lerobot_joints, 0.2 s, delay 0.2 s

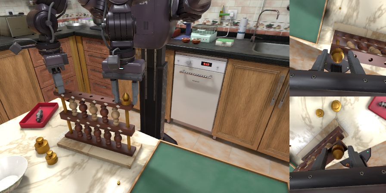R joints 125 21 -132 93 -60 31 -165, 527 -132 239, 0 0 -100, -59 -81 0, 46. L joints 115 25 -116 90 -75 22 162, 524 123 239, 0 0 -100, 15 -99 0, 46. Torso joints 751. Base. Camera 948 348 512, -82 -32 -48, -36 93 -1
{"right_j1.pos": 125.1, "right_j2.pos": 20.8, "right_j3.pos": -131.6, "right_j4.pos": 93.4, "right_j5.pos": -60.3, "right_j6.pos": 30.6, "right_j7.pos": -165.4, "right_grip.pos": 42, "left_j1.pos": 115.0, "left_j2.pos": 24.7, "left_j3.pos": -116.2, "left_j4.pos": 90.2, "left_j5.pos": -74.8, "left_j6.pos": 22.4, "left_j7.pos": 161.9, "left_grip.pos": 42, "t1.pos": 750.6, "forward.pos": 0.0, "left.pos": 0.0, "turn_left.pos": 0.0}

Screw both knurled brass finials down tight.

{"right_j1.pos": 125.5, "right_j2.pos": 20.3, "right_j3.pos": -132.1, "right_j4.pos": 93.6, "right_j5.pos": -59.9, "right_j6.pos": 30.7, "right_j7.pos": -168.1, "right_grip.pos": 42, "left_j1.pos": 114.8, "left_j2.pos": 24.6, "left_j3.pos": -116.0, "left_j4.pos": 90.0, "left_j5.pos": -75.0, "left_j6.pos": 22.3, "left_j7.pos": 165.1, "left_grip.pos": 42, "t1.pos": 750.8, "forward.pos": 0.0, "left.pos": 0.0, "turn_left.pos": 0.0}
